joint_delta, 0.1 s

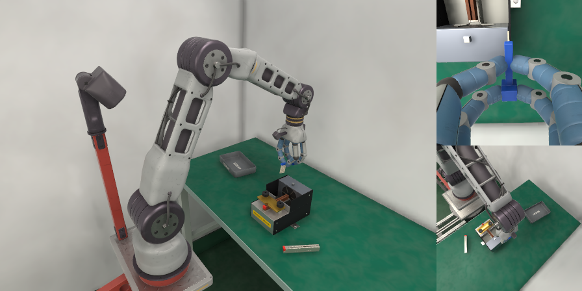R joints 0 19 100 0 62 -90, 832 -2 169, -2 0 -100, 0 100 0, 0, tips 19 -8 145, 18 8 145, -18 13 145, -18 -13 145. Torso joints 305. Base. Camera 119 -625 715, 48 74 -46, 83 -56 -3

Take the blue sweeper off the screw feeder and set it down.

R472602393507591526499t500541465i500448445m500446448r500553450 B500500500
